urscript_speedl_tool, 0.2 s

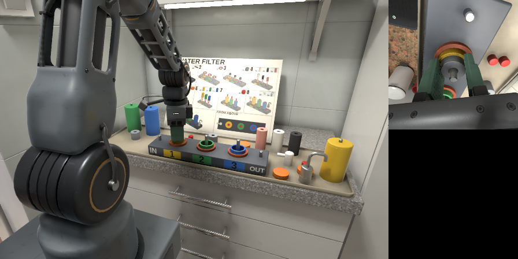R -57 295 633, 0 100 1, -7 -1 100, 32. Camera 364, -1 40 91, 100 2 0

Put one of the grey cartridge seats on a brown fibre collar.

speedl(in_tool([0.000, 0.000, 0.000, 0.00, 0.00, 0.00]), a=5)
rq_move(133)
